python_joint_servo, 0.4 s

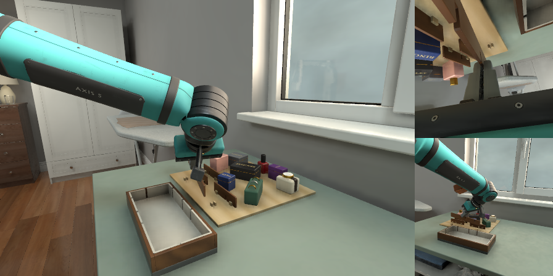R joints 3 15 96 48 76 -106, 795 119 91, 2 72 -69, -100 3 0, 3. Camera 685 -452 297, 24 94 -23, 97 -26 -3
arm.servo_j([0.056, 0.263, 1.671, 0.833, 1.334, -1.857])
arm.gripper.move(0.003)

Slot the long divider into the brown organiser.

arm.servo_j([0.061, 0.148, 1.791, 0.881, 1.077, -1.633])
arm.gripper.move(0.000)
